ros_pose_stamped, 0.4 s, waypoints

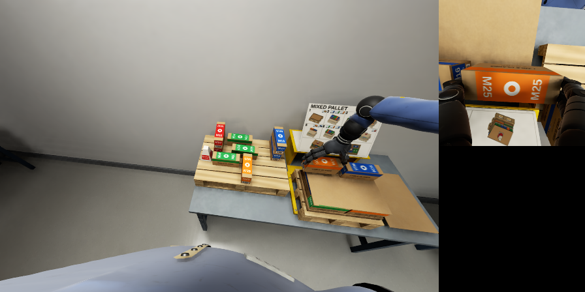R 719 -457 281, 0 0 -100, -8 100 0, 152, tips 0 -99 172, 15 99 173, -15 99 173. Base. Camera 134 6 994, 63 13 -77, 20 -98 -1
pose: {position: {x: 0.7190, y: -0.4569, z: 0.2810}, orientation: {x: 0.039, y: -0.999, z: 0.002, w: 0.001}}
gripper: {position: 0.1523}
thumb: {thumb_x: 0.0000, thumb_y: -0.0992, thumb_z: 0.1721}
index: {index_x: 0.0152, index_y: 0.0986, index_z: 0.1727}
middle: {middle_x: -0.0152, middle_y: 0.0987, middle_z: 0.1728}
base: {forward: 0.0000, left: 0.0000, turn_left: 0.000}

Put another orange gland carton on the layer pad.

pose: {position: {x: 0.7182, y: -0.4566, z: 0.2556}, orientation: {x: 0.035, y: -0.999, z: 0.002, w: -0.004}}
thumb: {thumb_x: 0.0000, thumb_y: -0.0838, thumb_z: 0.1788}
index: {index_x: 0.0152, index_y: 0.0846, index_z: 0.1787}
middle: {middle_x: -0.0152, middle_y: 0.0866, middle_z: 0.1778}
base: {forward: 0.0000, left: 0.0006, turn_left: 0.000}
